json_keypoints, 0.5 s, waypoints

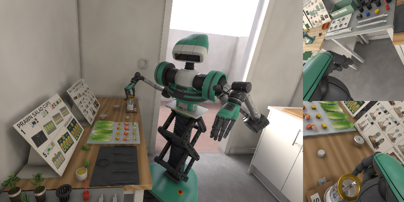R 134 -493 924, 1 17 -99, 100 -3 0, 33, tips 15 13 125, 15 79 126, 6 43 69, -10 41 61, -21 40 56. L 371 386 1064, 0 0 -100, -100 0 0, 96, tips 15 12 123, 21 -106 124, 4 -106 125, -13 -107 122, -28 -104 102. Base. Camera 1052 570 1397, -71 -62 -33, -68 73 10
{"right": {"points": [133.1, -513.7, 1042.5, 107.7, -492.5, 924.1, 160.6, -494.0, 924.3], "thumb": [15.0, 13.1, 124.5], "index": [15.4, 78.8, 125.7], "middle": [6.0, 43.2, 69.0], "ring": [-10.3, 40.7, 61.0], "little": [-21.3, 40.0, 55.5]}, "left": {"points": [370.6, 385.8, 1184.1, 312.6, 385.8, 1064.1, 428.6, 385.8, 1064.1], "thumb": [15.1, 12.0, 123.1], "index": [21.1, -105.7, 124.2], "middle": [4.0, -106.2, 125.3], "ring": [-12.5, -106.9, 121.5], "little": [-28.1, -104.4, 102.2]}, "base": [0.0, 0.0, 0.000]}

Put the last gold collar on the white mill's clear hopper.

{"right": {"points": [133.3, -513.3, 1030.9, 115.3, -492.3, 912.6, 153.3, -493.3, 912.8], "thumb": [15.6, 17.7, 124.3], "index": [15.8, 74.1, 125.4], "middle": [6.0, 43.2, 68.9], "ring": [-10.5, 41.0, 60.6], "little": [-20.9, 40.0, 55.6]}, "left": {"points": [370.7, 385.7, 1184.0, 312.7, 385.7, 1064.1, 428.7, 385.7, 1064.0]}}
